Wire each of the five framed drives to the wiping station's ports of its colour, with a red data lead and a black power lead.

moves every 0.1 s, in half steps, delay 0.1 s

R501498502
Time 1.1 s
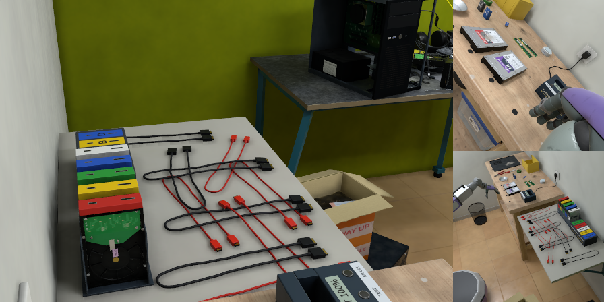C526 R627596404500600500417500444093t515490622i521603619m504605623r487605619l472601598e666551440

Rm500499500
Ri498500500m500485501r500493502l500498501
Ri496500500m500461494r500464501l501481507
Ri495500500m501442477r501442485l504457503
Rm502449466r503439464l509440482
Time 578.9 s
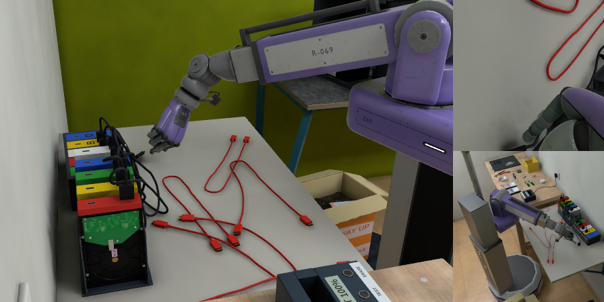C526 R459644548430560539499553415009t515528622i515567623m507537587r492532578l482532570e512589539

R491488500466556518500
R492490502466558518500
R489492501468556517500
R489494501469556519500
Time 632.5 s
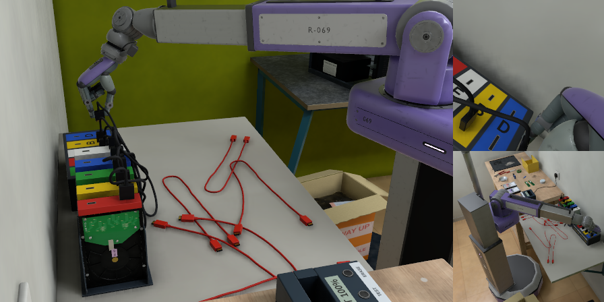C526 R425625551511599489406507466002t516532622i515564622m507533570r492529564l483531556e466571557

R505508478478498501500t503527488i505472490m500499499l501500499
R506512480481498502500t503522491i504477493l501500500
R505512482485500501500
R507510486487500501500
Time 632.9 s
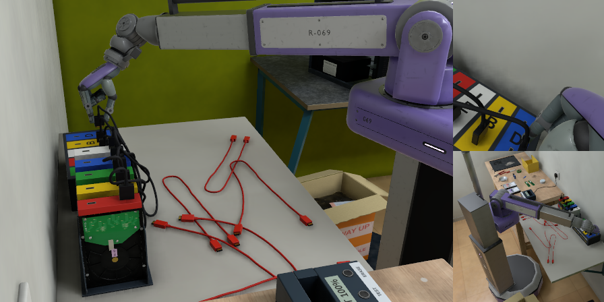C526 R426627546510596475407500464002t515532622i517565623m507532569r492529563l483531555e467576560

R503504492
hold
hold
hold
R501500497498508496500
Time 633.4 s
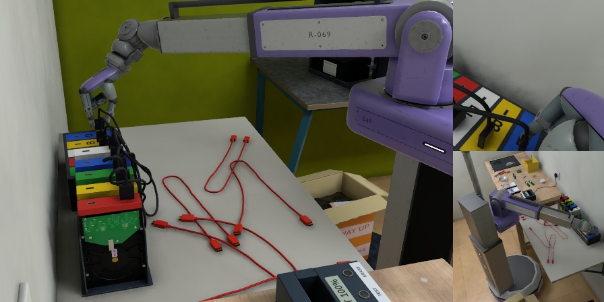C526 R426629545509595471407498464002t515532622i518565623m507532569r492529563l483531555e468578561

R501502497497516495500
R500504496499520494500
R501506497500516496500t504522492m500501501l500500502
R501506497499510498500
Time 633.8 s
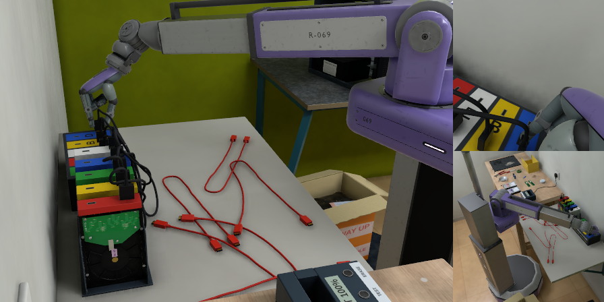C526 R426629545510595469404500471002t515532622i518565623m507532569r492529563l483531555e469579559

R501504497
R501502497
R501502497
R502502499
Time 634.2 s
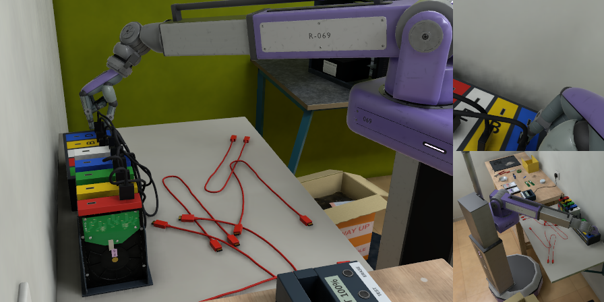C526 R426630544509594468403501477002t516532622i518565623m507533570r492529564l483531556e470580558

R500502500t505524489i502474491
R500502500500494500500t505529486i503469488
R499502498499492503500t506533484i502464485
R502500499500502504500t506532485i499465485m500500499l501500500
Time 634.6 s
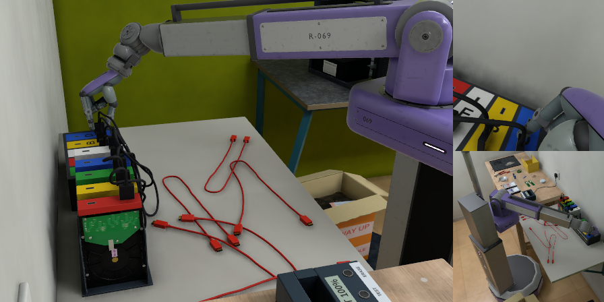C526 R426631544509594468403501476001t516532622i523564623m507533570r492529564l483531556e469580558

R504500500500516504500t505524490i502475492
R504502500500510504500t503529486i505471489
R504502500498498505500t502533483i507466486
R503502501500488504500t502536480i508461483l501500501
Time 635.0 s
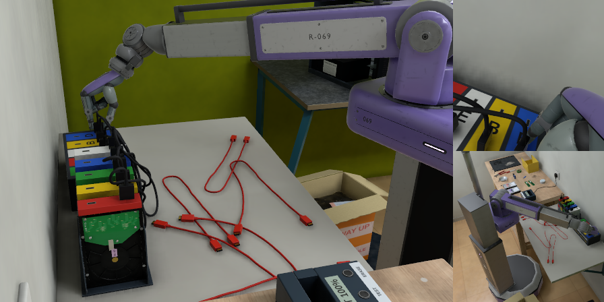C526 R426631544506595468402499480002t520532622i515564623m507533570r492529563l483531556e472581558

R503502501499486503500t502540477i509457479
R503502501500496500500t503543473i510454475
R503502501500506500500t503541474i511453474
Rt502541474
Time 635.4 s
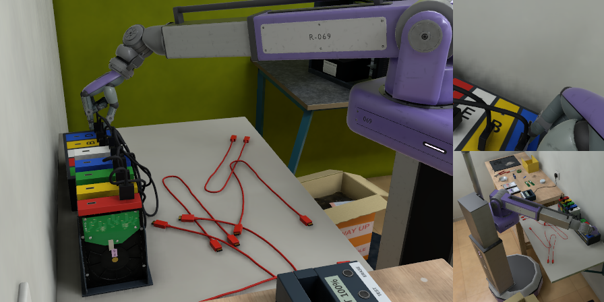C526 R426631544505594467404496473001t520533622i515565623m507533570r492529563l483531556e471581559

R502502499502504499500t502540475i511452474
hold
hold
R502502499500500500500
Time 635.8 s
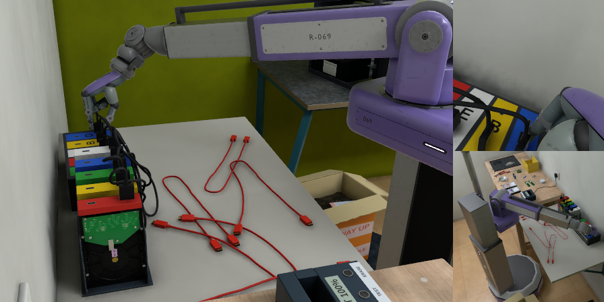C526 R426631544504595468403496477000t520534621i515566623m507533570r492529563l483531556e472581558

R502502499498496501500
R502500499499488503500t501540475i511451473
R500500500499482503500
R501500502498476505500
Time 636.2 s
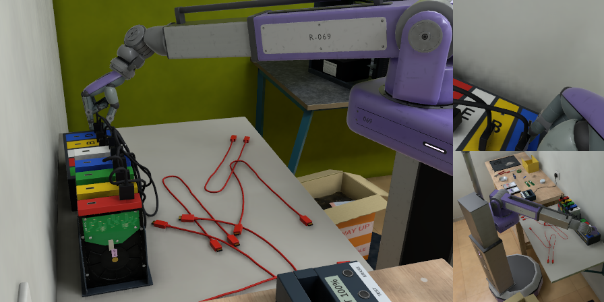C526 R426631544505594467404496474000t519534621i515566623m507533570r492529563l483531556e471581559

R501500502496476506500
R502500499497476508500t501539476
R502502499496480506500
R500502500496484506500
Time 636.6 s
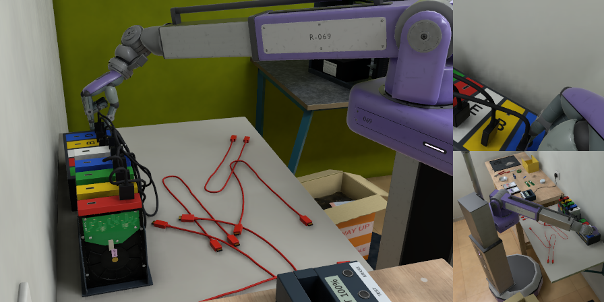C526 R426631544506594467409491459000t518534621i515566623m507533570r492529563l483531556e469583563

R501502502496492506500
R501502502496504506500
R501502502497510504500
R500504500499504503500
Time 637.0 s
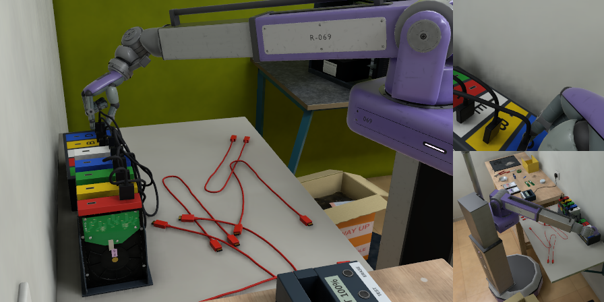C526 R427631545504593465412487454000t517534621i515566623m507533570r492529563l483531556e469584565

hold
Ri510450472
hold
hold
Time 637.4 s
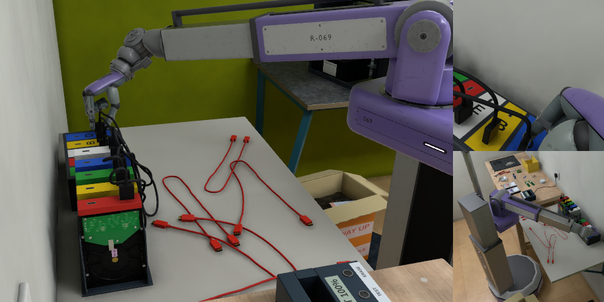C526 R427631545502593464411485456000t517534621i515566623m507533570r492529563l483531556e469585565

R500502500499502498500
R499500498501504497500
R499500498501508497500t502538477i510449472
R501498497502512499500
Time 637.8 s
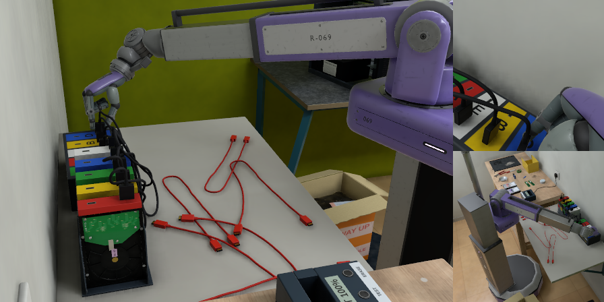C526 R427631545503593464411486457000t517534621i516566623m507533570r492529563l483531556e469584565

R501500497500512500500t502536480i509452475
R501500497500508500500t501528486i507458482m500499499l500500499
R500502500500500500500t501520492i505466488m500499498r500499498
R500502500502494499500i505467488m500500499
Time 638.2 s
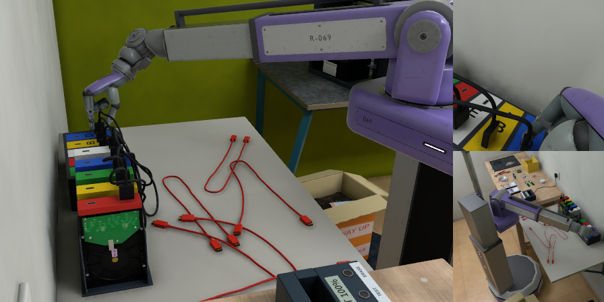C526 R427631544501593464408487463000t514534621i516566623m507533570r492529563l483531556e471584563

R500504500502492499500t503528488i505465486r500500499l501500501
Rt505534483i506462483m500500501
R501506502t505538479i507459479
R501506502500502500500t506542476i508455476m500500501
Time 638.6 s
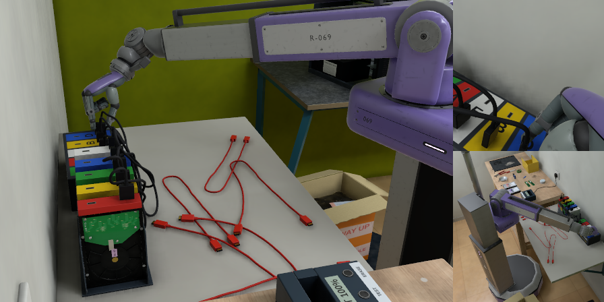C526 R426631544503593464409487460002t514531622i517564623m507532569r492528563l483531555e470584564

Rt507543474i509453474r499500500
Rl501500501
Ri509452473
hold
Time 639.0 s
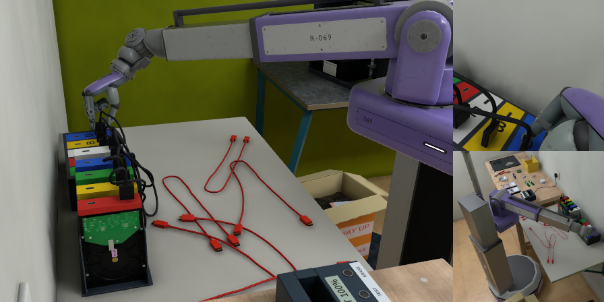C526 R426631544502593464409487461001t514533622i516564623m507532570r492529563l483531556e470584564

Rt506540476
R500504500500504500500
R501504502500508500500
R503502501502510499500
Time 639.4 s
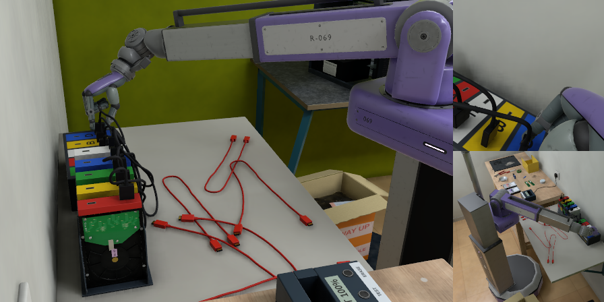C526 R426631544502593464409487461000t515534621i516565623m507532570r492528564l483531556e471584564

R503502501501512497500
R502502499501512497500
R500502500501512497500
R500502500502512495500
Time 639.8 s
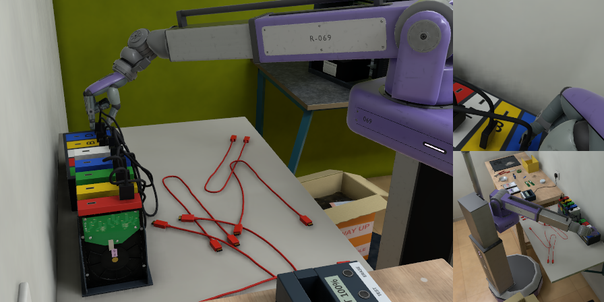C526 R427631544500593464406488468000t514534621i516565623m507532570r492528564l483531556e473584562

R500502500503510492500
R498504501503504492500
R497504499503498492500
R497504499501496493500t509540476
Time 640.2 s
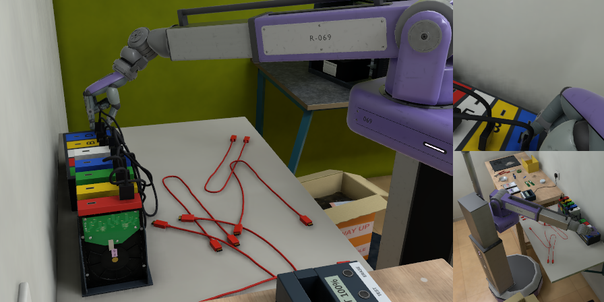C526 R426631545501594465403492475000t513534621i516565623m507532570r492528564l483531556e473583560

hold
hold
R500504500502500499500
hold
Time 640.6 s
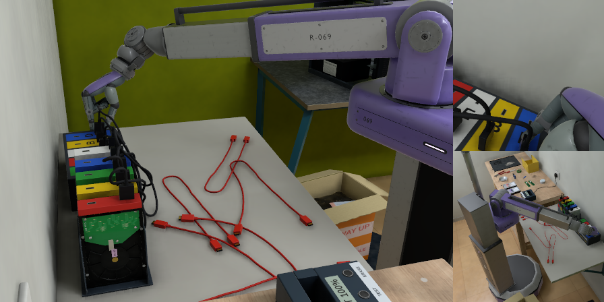C526 R426631545505594465404495474000t514533621i516565623m507532570r492528564l483531556e471582561

hold
R502504499500502500500
R503504501500506500500
R503504501502506499500
R503504501502506499500
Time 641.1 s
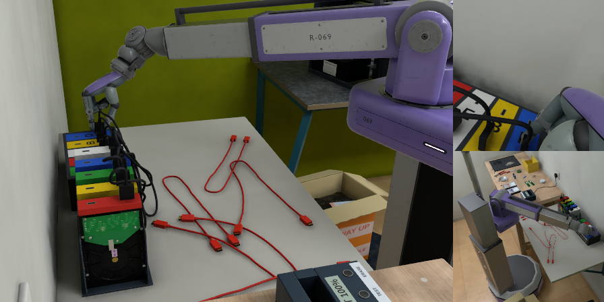C526 R426631545504594465403495475000t514534621i516565623m507532570r492528564l483531556e472582560

R500504500
R497506499
hold
R496506497502498499500
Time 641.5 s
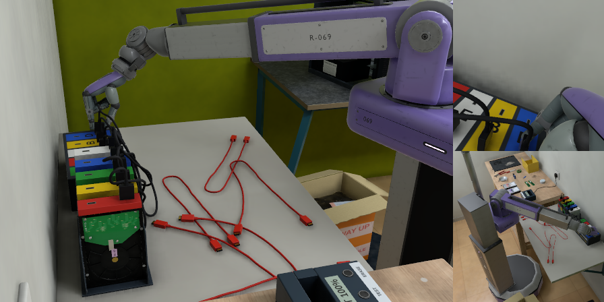C526 R426631545503594465403495478000t514533621i517565623m507532570r492528564l483531556e472582559

R496506497502496499500
R497506499500494500500t509540476i510452473
R500506500500494500500
R503506501
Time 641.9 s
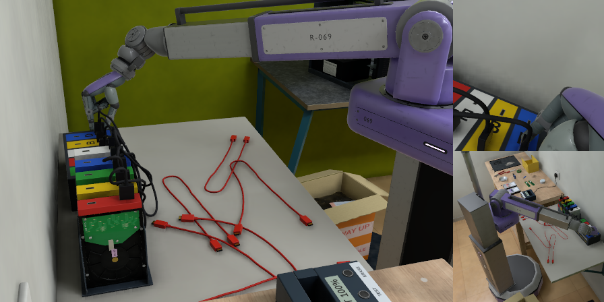C526 R426631544504594466403495476000t515533622i516565623m507532570r492528564l483531556e472582560

hold
R504506500499502498500
hold
R500506500
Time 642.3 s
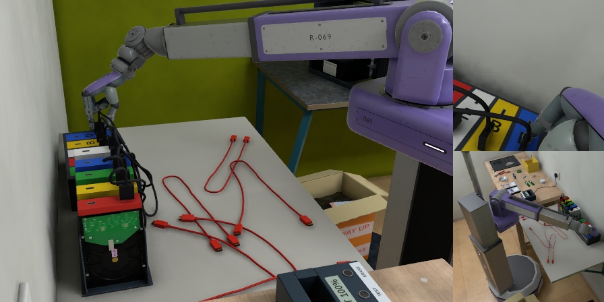C526 R426631545504594465403495474000t517533622i515565623m507532570r492528564l483531556e472582560

R500506500502500499500
hold
Rt504539477
hold
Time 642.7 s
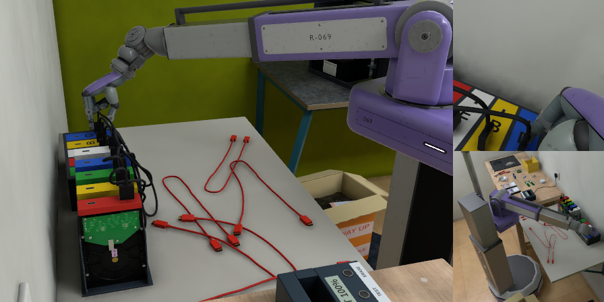C526 R426631545504594465403495475000t518534621i515565623m507532570r492528564l483531556e471582560

hold
R502504499t503533483i509458481l500500501
Rt502527487i507464485
Rt501524490i506468488
R500502500t501521492i505471490
R500502500504498500500t501519493i505473491
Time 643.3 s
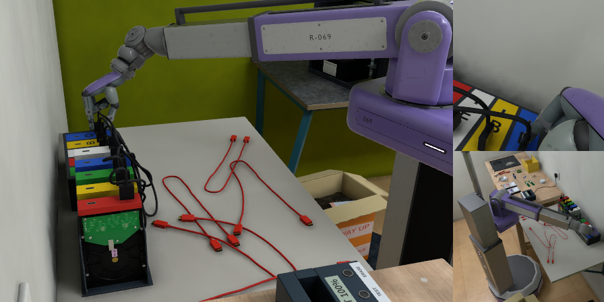C526 R426631545504594465403495475001t517533622i515565623m507532570r492528564l482531556e472582560

R502502499508496503500t501518493i504475492l501500501
R503502501513496505500t501518494i504476493
R503502501518498505500t500517494i504477493
R502502499520498506500i504478493
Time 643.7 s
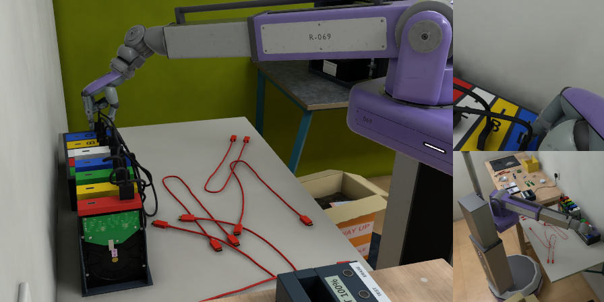C526 R426631545504595468404495473002t517532622i515565622m507532570r492528564l482531556e472581559

R502502499521498508500i503479494
R502502499521498508500
R502502499519498507500
R502502499519498507500t500517494
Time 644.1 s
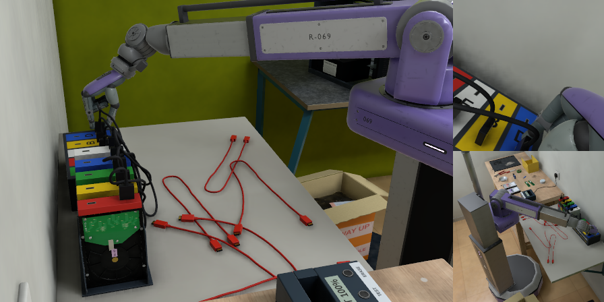C526 R426631545500598481404494471002t517531622i516564622m507532570r492528564l483531556e474579554

R502502499516500506500
R502502499511502504500i503480494
R502502499505504502500
hold
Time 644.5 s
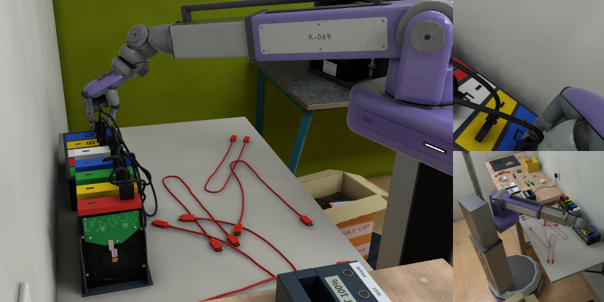C526 R426631545496600492405493470002t517531622i515564622m507532570r492528564l483531556e476579550

hold
hold
R502502499500496500500t500521492i504476492
R502500499500492500500t500522492i505474492
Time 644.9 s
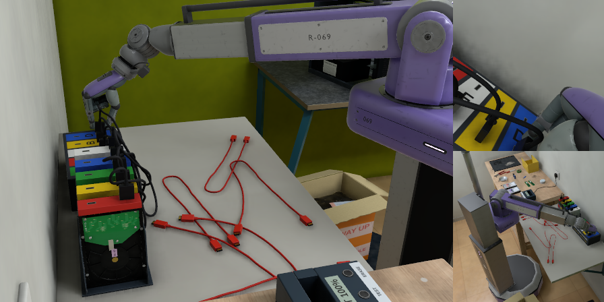C526 R426631545495600493404493472002t517531622i515564622m507532570r492528564l483531556e476579549

R502500499501488497500
R500502500503488496500
R499502498503488496500t500524491i504476492
R499502498504490494500
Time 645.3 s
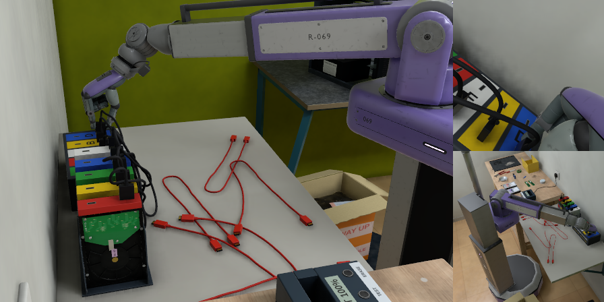C526 R426630544497600493406494466003t516529623i516562622m507532570r492528564l483531556e475578550

R500502500503492492500
R500502500503496492500
R500504500504504494500
R498504501504508494500
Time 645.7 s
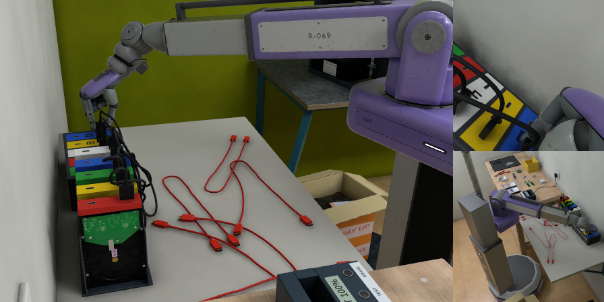C526 R426630544501600494408499461003t516530623i516563622m507532570r492528564l483531556e472577550

R498504501
R500504500501500497500
hold
R501504502
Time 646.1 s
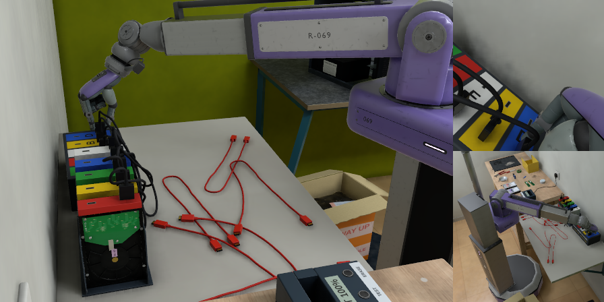C526 R426631544504600496407502464003t516530623i516563622m507532570r492528564l483531556e471577549

hold
hold
R499504503t501525490
R500504504502502499500
